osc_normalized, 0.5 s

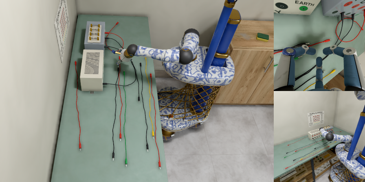R 529 112 80, 30 -51 -81, -54 -79 29, 22, tips 0 -19 132, 17 9 133, -17 9 133. Base. Camera 438 1528 1397, -2 -65 -76, -100 -6 7

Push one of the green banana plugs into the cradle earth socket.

[-0.146, 0.501, -0.131, 0.091, 0.038, -0.543, 0.68, 0.000, 0.000, 0.000, 0.000, 0.000, 0.000, 0.000, 0.000, 0.000, 0.000, 0.000, 0.000]
